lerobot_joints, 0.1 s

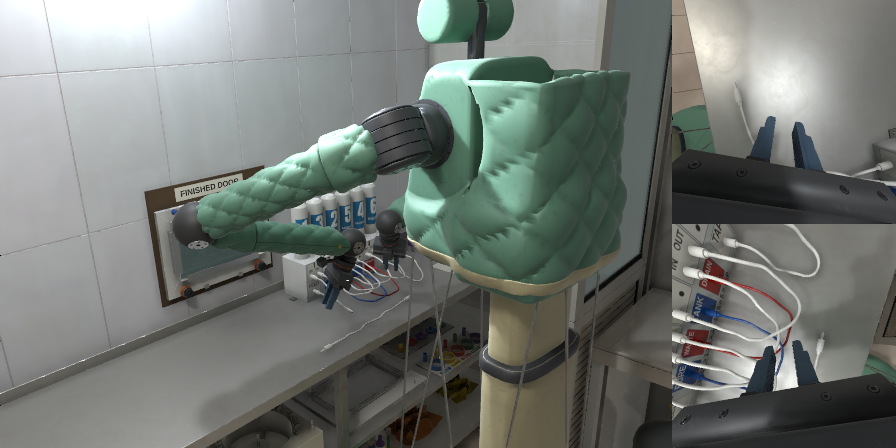R joints 68 43 -112 124 -142 90 -28, 537 -183 121, 27 -31 -91, -83 -55 -6, 24. L joints 64 37 -112 124 -137 97 -9, 486 143 110, 18 36 -91, 95 -31 6, 24. Torso joints 924. Base. Camera -763 1078 880, 75 -59 -31, -63 -78 -4
{"right_j1.pos": 67.6, "right_j2.pos": 42.7, "right_j3.pos": -112.3, "right_j4.pos": 124.4, "right_j5.pos": -142.5, "right_j6.pos": 89.8, "right_j7.pos": -28.3, "right_grip.pos": 22, "left_j1.pos": 64.3, "left_j2.pos": 37.0, "left_j3.pos": -111.7, "left_j4.pos": 124.4, "left_j5.pos": -137.5, "left_j6.pos": 96.6, "left_j7.pos": -9.4, "left_grip.pos": 22, "t1.pos": 924.5, "forward.pos": 0.0, "left.pos": 0.0, "turn_left.pos": 0.0}

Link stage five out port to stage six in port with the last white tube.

{"right_j1.pos": 65.5, "right_j2.pos": 42.1, "right_j3.pos": -111.7, "right_j4.pos": 124.0, "right_j5.pos": -139.9, "right_j6.pos": 92.9, "right_j7.pos": -20.7, "right_grip.pos": 22, "left_j1.pos": 61.4, "left_j2.pos": 39.5, "left_j3.pos": -110.3, "left_j4.pos": 125.2, "left_j5.pos": -135.7, "left_j6.pos": 97.9, "left_j7.pos": -2.0, "left_grip.pos": 22, "t1.pos": 924.1, "forward.pos": 0.0, "left.pos": 0.0, "turn_left.pos": 0.0}
